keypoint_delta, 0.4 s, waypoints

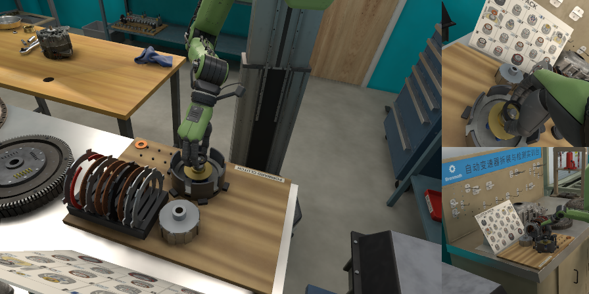R -22 508 531, 6 100 -5, -44 -2 -90, 38, tips 15 20 124, 23 73 125, 7 73 125, -10 43 56. Base. Camera 617, 5 66 75, 100 -7 0

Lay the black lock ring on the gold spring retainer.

R500524500492500488508500514t502521495i499490498m500489497r500500500 B500500500
